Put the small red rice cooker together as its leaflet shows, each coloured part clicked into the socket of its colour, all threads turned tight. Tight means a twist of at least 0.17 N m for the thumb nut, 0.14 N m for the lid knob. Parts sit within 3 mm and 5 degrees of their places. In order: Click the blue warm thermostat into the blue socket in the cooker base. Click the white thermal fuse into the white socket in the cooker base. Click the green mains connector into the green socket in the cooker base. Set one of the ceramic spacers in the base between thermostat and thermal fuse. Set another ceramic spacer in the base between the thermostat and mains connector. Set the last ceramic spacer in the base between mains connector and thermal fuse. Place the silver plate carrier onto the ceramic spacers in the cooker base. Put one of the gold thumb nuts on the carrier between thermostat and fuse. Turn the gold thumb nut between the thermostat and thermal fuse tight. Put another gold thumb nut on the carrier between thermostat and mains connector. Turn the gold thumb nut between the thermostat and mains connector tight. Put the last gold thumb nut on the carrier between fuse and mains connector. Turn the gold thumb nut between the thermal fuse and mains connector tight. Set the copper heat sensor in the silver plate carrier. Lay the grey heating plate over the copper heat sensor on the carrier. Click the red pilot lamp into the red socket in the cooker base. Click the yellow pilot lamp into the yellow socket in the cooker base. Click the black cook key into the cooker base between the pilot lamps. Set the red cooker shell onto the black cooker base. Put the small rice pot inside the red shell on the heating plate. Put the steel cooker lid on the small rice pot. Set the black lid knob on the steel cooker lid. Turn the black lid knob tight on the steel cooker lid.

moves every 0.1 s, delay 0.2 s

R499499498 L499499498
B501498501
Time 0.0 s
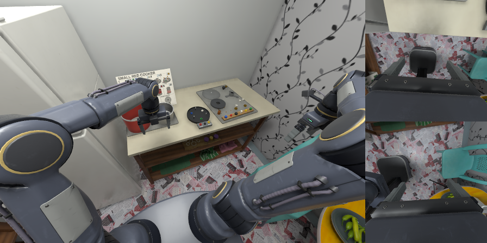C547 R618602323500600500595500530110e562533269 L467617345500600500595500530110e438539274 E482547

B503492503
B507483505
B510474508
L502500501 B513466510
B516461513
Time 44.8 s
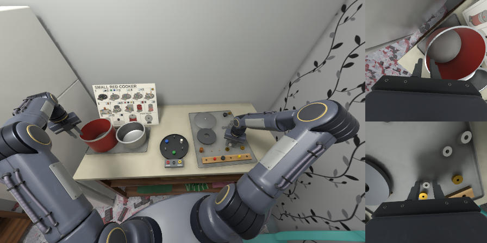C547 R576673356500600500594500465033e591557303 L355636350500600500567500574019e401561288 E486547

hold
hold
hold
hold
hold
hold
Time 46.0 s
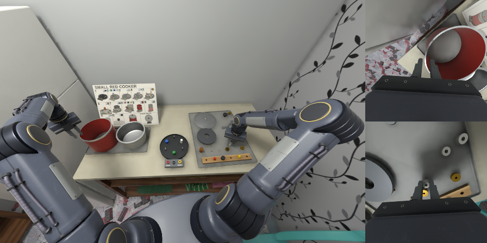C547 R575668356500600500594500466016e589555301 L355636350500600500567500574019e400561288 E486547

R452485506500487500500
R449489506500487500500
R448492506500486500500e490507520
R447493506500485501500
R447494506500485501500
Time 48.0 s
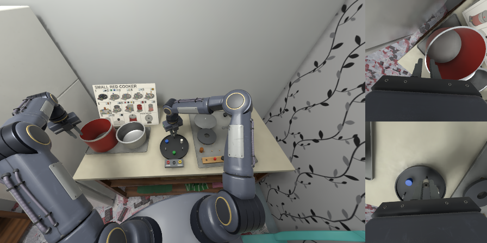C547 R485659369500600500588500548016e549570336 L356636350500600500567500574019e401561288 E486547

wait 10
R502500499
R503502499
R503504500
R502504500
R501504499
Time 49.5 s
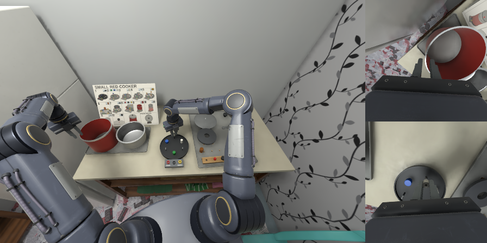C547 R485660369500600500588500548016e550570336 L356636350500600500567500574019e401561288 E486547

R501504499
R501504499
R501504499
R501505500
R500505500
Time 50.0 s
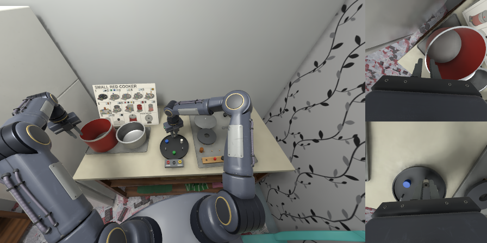C547 R486662369500600500588500548016e550571336 L356636350500600500567500574019e401561288 E486547

R501505500
hold
R500501499
hold
R501501498
hold
R502502499
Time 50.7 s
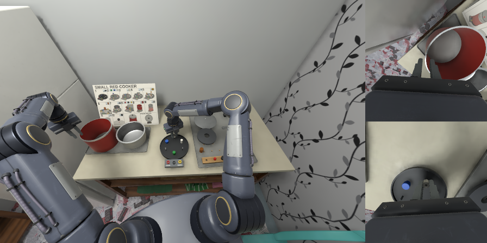C547 R485664369500600500588500548016e549572337 L356636350500600500567500574019e401561288 E486547

R501504499
R501506499
R501499499
hold
hold
hold
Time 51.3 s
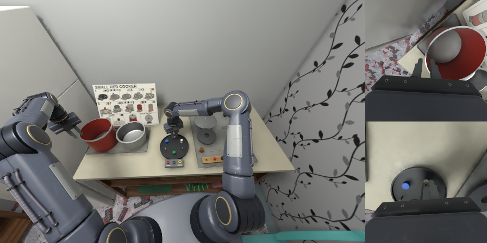C547 R486664369500600500588500548016e549572337 L356636350500600500567500574019e401561288 E486547

hold
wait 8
R500498499
hold
hold
R501500500
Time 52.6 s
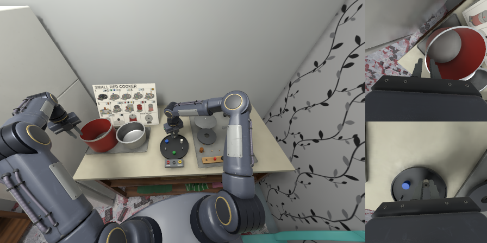C547 R485664369500600500588500548016e549572337 L356636350500600500567500574019e401561288 E486547

R501502500
R500502499
hold
hold
R501500498
hold
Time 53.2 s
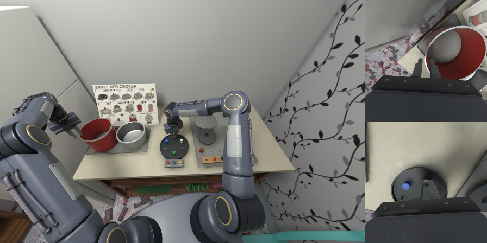C547 R485664369500600500588500548016e549572337 L356636350500600500567500574019e401561288 E486547

R502501499
R501503500
R500504500
R500505500
R501505499
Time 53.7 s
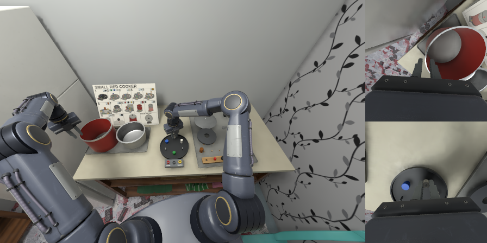C547 R485666369500600500588500548016e549572337 L356636350500600500567500574019e401561288 E486547

R501505499
R501505499
R501505499
R501504499
hold
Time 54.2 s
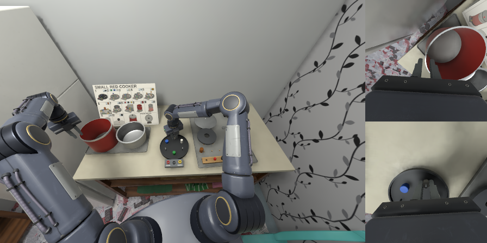C547 R485669369500600500588500548016e548574338 L356636350500600500567500574019e401561288 E486547

hold
R500500499500500500516
hold
hold
hold
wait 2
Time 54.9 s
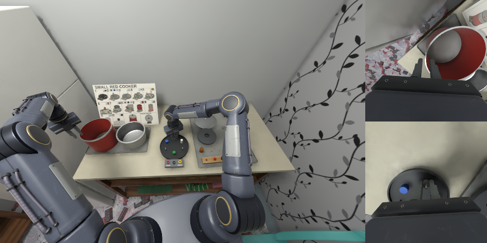C547 R485669369500600500588500548025e548574338 L356636350500600500567500574019e401561288 E486547

R501497500
R501489500
R504480499500501500500
R514473499500504500500
R526472500500507500500
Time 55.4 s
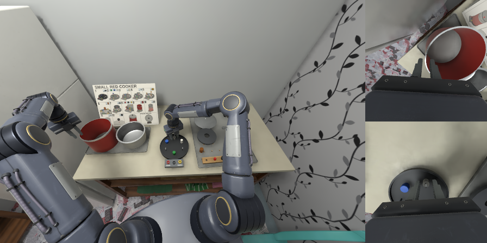C547 R485667369500600500588500548032e548573337 L356636350500600500567500574019e401561288 E486547

R538479500500510500500e529485485
R546487500500512500500
R551493500500513500500
R552496500500514500500
R553498500500515500500
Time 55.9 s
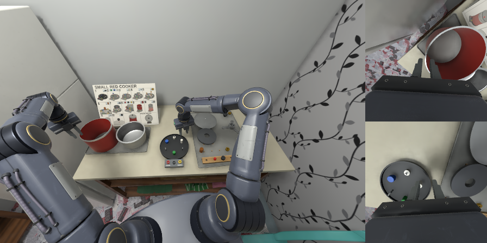C547 R501656369500600500594500534032e561564329 L356636350500600500567500574019e401561288 E486547

R554498500499515500500e527493481
R554499500499514500500e525494481
R555499500500515500500e522494480
R554499500500515500500e519494481
R553499500500514500500e517495482
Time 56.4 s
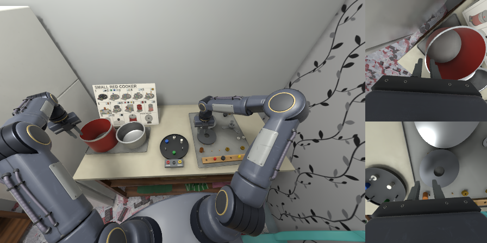C547 R533655370500600500600500505032e575558318 L356636350500600500567500574019e401561288 E486547

R554498501500514499500e515496484
R555499500500515499500e514498485
R555499500500515500500
R554499500500515500500
R552499500500514500500
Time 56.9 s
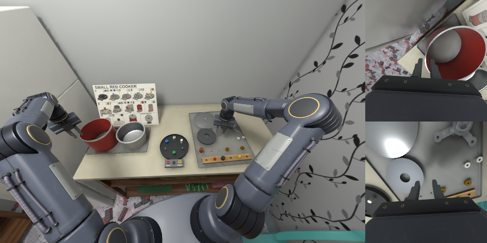C547 R562655370500600500597500477032e584556308 L356636350500600500567500574019e401561288 E486547

R550500500500513500500
R548501500500513499500
R544503500500512499500
R541507500500511500500e513511500
R536510499500510500500e513513501
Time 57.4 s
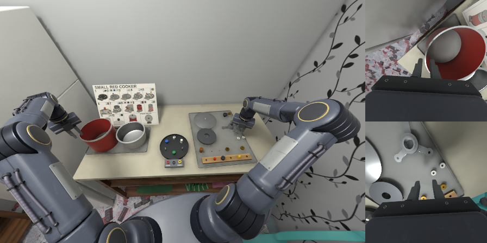C547 R589655371500600500588500453032e590556303 L355636350500600500567500574019e400561288 E486547

R522512499500506500500
R510511499501503499500
R504508500
R501504499
R501501499500500500500
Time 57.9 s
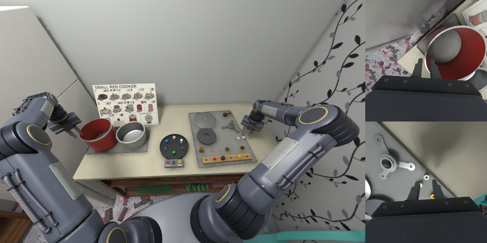C547 R602661371500600500582500442032e595561303 L355636350500600500567500574019e400561288 E486547

R500499499
hold
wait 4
R499499499
hold
hold
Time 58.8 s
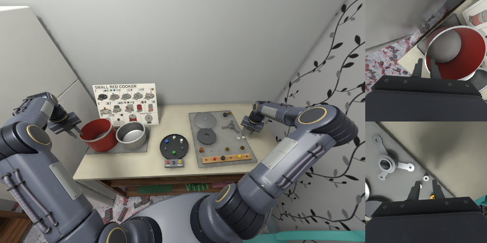C547 R603662371500600500582500442032e595562304 L355636350500600500567500574019e400561288 E486547

R500500499
R500505499
R500511499
R500514499
R500516499
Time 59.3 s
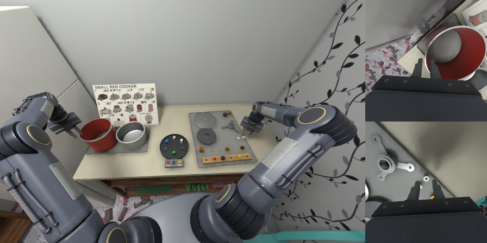C547 R603663371500600500582500442032e595562304 L355636350500600500567500574019e400561288 E486547

R500514499
R499511499
R500505499
R500501499
hold
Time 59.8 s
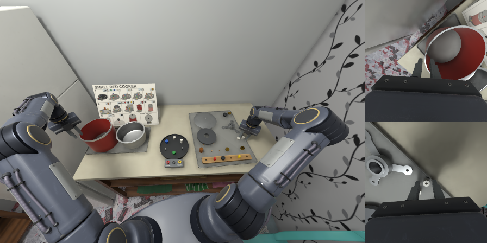C547 R602671371500600500582500442032e597566307 L355636350500600500567500574019e400561288 E486547

hold
R500499499500500500468
hold
hold
hold
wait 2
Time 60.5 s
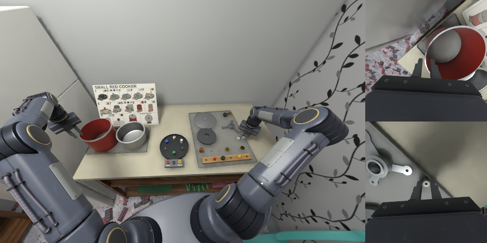C547 R603671371500600500582500442022e597566307 L355636350500600500567500574019e400561288 E486547

R500496499
R500491499
R497484499
R493478498
R483476496500499500500
R470477493500498500500
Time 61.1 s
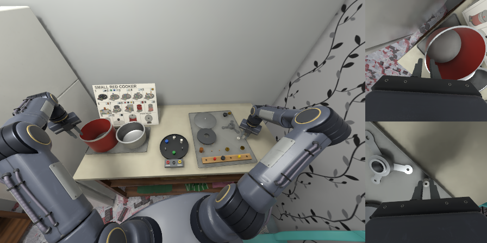C547 R602667371500600500582500442017e596564306 L355636350500600500567500574019e400561288 E486547

R459480492500497500500e488484493
R454486491500497500500
R452491490500498500500
R449494489500497501500
R450496489499497501500
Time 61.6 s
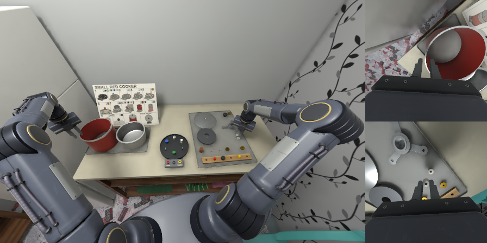C547 R588657368500600500583500445017e590555302 L356636350500600500567500574019e401561288 E486547

R450496490500497500500
R449496490500497500500
R448496489500497501500e489498508
R449497489500497501500e490500510
R448497489500497500500e487501513
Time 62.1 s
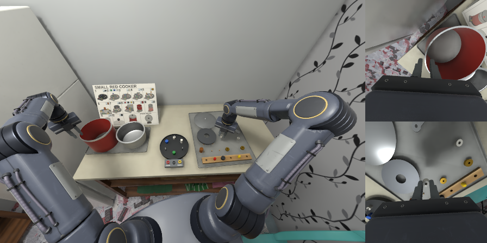C547 R557655362500600500586500450017e581550303 L356636350500600500567500574019e401561288 E486547

R448497489500497500500
R448497489500497500500
R449497490500496500500
R449497489500496501500
R449496489500497501500
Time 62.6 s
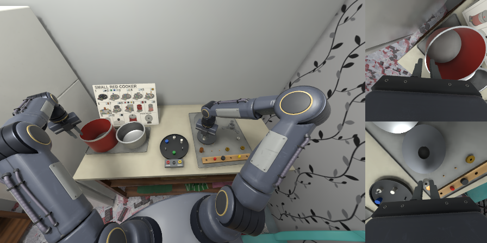C547 R529653357501600500589500455017e573550309 L356636350500600500567500574019e401561288 E486547

R450496490500497501500e476507519
R449497490500497500500e474509520
R452498490500497500500
R453499490500497501500
R456500491500498501500
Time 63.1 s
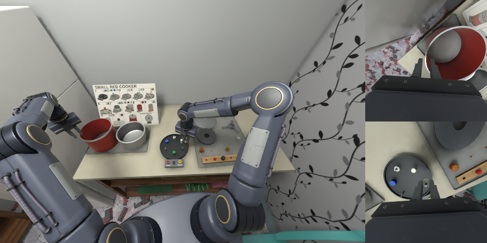C547 R501652352500600500592500460017e560553319 L356636350500600500567500574019e401561288 E486547

R460503491500498500500
R462506492500497500500
R471510494e476513512
R483514496e485512511
R493512498
